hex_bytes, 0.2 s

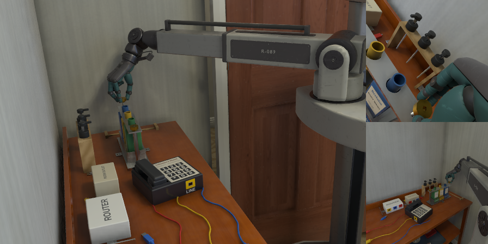R -261 494 1526, 0 100 0, -79 0 -62, 20, tips 15 28 122, 24 62 123, 6 64 123, -8 28 64, -17 31 56. Base. Camera 666, -2 37 93, 100 7 0

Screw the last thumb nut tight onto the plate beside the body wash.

7FA80583A7EF81A7FEF3C800800800800800800800800800800800800800800800800800800
